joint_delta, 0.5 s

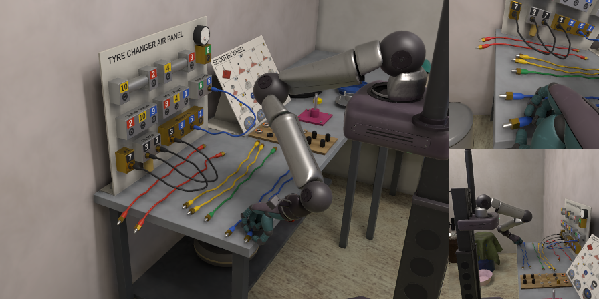R joints -14 112 51 106 25 -103 -5, 314 311 801, 28 28 -92, 88 -46 13, 12, tips 18 28 106, 18 66 108, 6 44 74, -10 40 66, -22 40 59. Torso joints 847. Base. Camera -173 1310 1616, 44 -78 -45, -87 -50 1

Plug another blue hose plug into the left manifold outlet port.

R560436437585420613497501t499500499i500501500m500500500r500500500l500500500 B500500500
